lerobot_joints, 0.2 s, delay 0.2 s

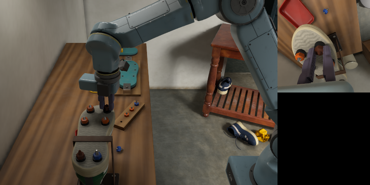R joints 30 28 32 90 -38 78 -94, 573 -78 207, 0 0 -100, -97 22 0, 15. Torso joints 423. Camera 491 570 681, 0 -83 -55, -100 0 1
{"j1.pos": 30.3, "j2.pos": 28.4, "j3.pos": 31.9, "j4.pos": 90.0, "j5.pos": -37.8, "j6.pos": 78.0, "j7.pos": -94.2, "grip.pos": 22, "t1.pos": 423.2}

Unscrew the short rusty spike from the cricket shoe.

{"j1.pos": 36.0, "j2.pos": 30.1, "j3.pos": 39.9, "j4.pos": 90.0, "j5.pos": -43.0, "j6.pos": 79.2, "j7.pos": -134.2, "grip.pos": 0, "t1.pos": 423.2}
